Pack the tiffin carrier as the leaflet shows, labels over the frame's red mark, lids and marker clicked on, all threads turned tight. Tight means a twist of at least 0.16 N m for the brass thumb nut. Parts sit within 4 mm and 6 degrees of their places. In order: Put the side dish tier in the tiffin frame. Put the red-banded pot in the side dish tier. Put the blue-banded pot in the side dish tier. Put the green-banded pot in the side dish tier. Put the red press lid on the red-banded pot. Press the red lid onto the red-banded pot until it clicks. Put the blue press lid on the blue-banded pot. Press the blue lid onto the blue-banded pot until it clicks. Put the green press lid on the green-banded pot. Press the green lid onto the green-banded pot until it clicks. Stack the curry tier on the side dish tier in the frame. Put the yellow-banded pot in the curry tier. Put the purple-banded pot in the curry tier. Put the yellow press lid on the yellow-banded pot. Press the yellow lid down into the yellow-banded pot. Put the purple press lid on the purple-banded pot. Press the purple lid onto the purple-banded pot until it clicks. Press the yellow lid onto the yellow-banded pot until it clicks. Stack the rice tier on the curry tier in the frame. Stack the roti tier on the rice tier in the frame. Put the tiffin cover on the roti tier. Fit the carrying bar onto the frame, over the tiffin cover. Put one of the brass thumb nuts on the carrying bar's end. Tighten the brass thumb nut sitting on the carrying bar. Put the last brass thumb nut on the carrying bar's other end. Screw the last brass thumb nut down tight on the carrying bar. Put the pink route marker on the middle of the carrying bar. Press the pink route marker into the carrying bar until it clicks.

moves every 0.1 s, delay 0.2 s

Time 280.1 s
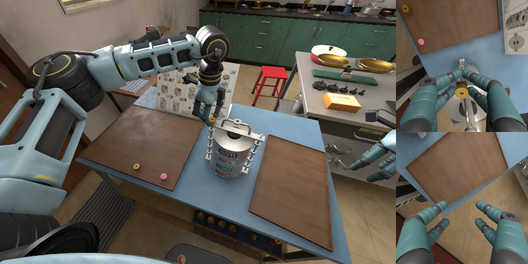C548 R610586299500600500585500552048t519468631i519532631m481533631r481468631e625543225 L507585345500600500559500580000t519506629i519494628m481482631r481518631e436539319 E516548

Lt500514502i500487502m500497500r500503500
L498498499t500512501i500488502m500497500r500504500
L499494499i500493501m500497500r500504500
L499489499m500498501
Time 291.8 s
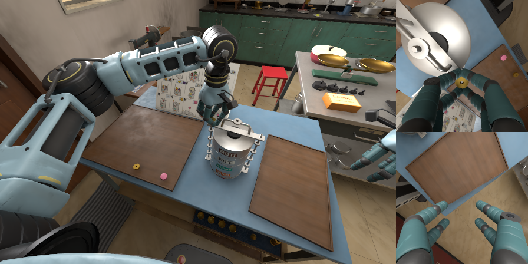C548 R610586300500600500585500552048t519468631i519532631m481533631r481468631e625543225 L511584342500600500411500454000t519504631i519494632m481496630r481506632e439543320 E516548

L498496500500475500500t500504499i500500497m500498499r500500498
L498494499500452500500t500510501i500493499m500491501r500507500
L499493499500436500500i500492500m500491501r500508500
L499494499500430499500t500506501i500492501
L499496499501428500500i500496500e501493499
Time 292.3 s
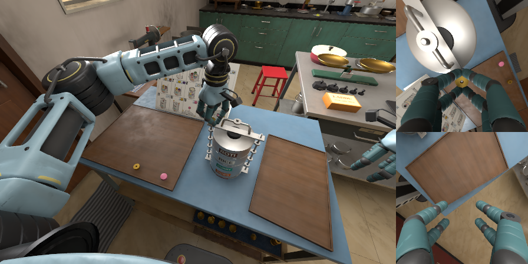C548 R610586299500600500585500552048t519468631i519532631m481533631r481468631e625543225 L511584342499600500426500433000t519509630i519492631m481492630r481508631e439542320 E516548

L498498499501427500500
L499499499501427500500
L499499499500428499500
L499500499500428499500
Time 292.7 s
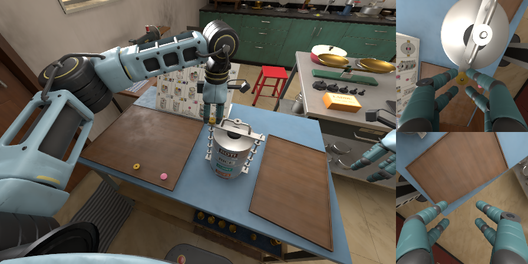C548 R610585299500600500585500552048t519468631i519532631m481533631r481468631e625543225 L511582342499600500503500400013t519514631i519485631m481486632r481514631e439540319 E516548

L498500499500428500500
L498500499500428500500
L499499499500428500500
L499499499501427500500e501493499
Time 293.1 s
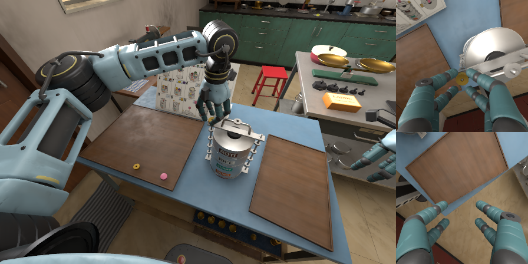C548 R610585299500600500585500552048t519468631i519532631m481533631r481468631e625543225 L511582342500600500572500430013t519515631i519485631m481485632r481515631e439539319 E516548

L499499499501427500500
L499499499500428500500
L498500499500428500500
L498500500500428500500
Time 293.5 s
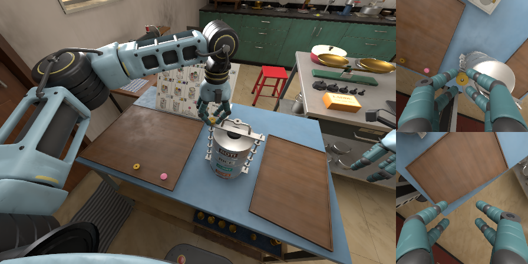C548 R610586299500600500585500552048t519468631i519532631m481533631r481468631e625543225 L511582342500600500598500522013t519515631i519485631m481485632r481515631e439537319 E516548

L499499500500428500500
L499499499500427500500
L499500499500427500500t500494500i500505501m500506500r500494500e501493498
L499500499500428500500i500505501
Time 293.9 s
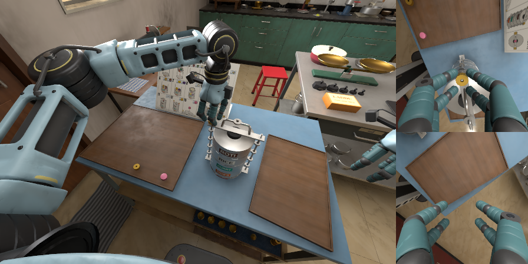C548 R610586299500600500585500552048t519468631i519532631m481533631r481468631e625543225 L511582342500600500546500589013t519515631i519485631m481485632r481515631e439536318 E516548

L499500499500428500500t500494500i500505500m500506500r500494500
L499501499500428500500t500494500i500506500m500507500r500494500
L498504499500428500500i500507500r500495500
L498505499500428500500t500497499i500506498m500505498r500495498
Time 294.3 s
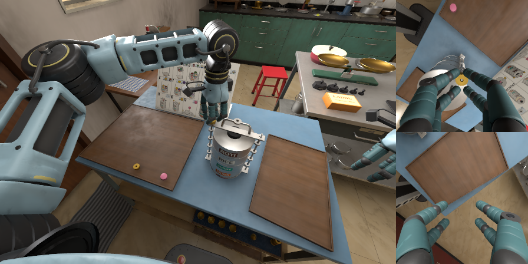C548 R610585299500600500585500552048t519468631i519532631m481533631r481468631e625543225 L511582342500600500460500592003t519509631i519489632m481491632r481510631e439533318 E516548

L498506499500431500500t500492497i500512495m500512495r500489495
L498504499500452500500t500494497i500508496m500509496r500491496
L499502499500479500500t500488495i500516492m500518491r500483492
L499501500500517499500t500487493i500519490m500520489r500481490
